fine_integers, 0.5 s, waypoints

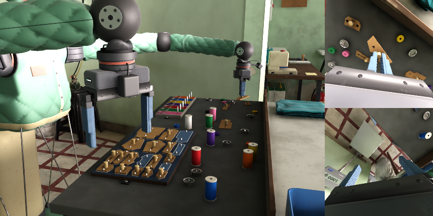R 841 -540 1043, 0 0 -100, 45 89 0, 110. L 860 564 885, 0 0 -100, 42 -91 0, 11. Camera 1153 -1034 1250, -40 88 -27, 91 41 -1
84142,-54014,104278,-7302,-30527,7,10959,86025,56394,88545,-30682,-6726,18,1143

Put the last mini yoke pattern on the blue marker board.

84168,-54083,104177,-7296,-30523,-5,10959,82219,38338,90656,-30313,-8324,15,0
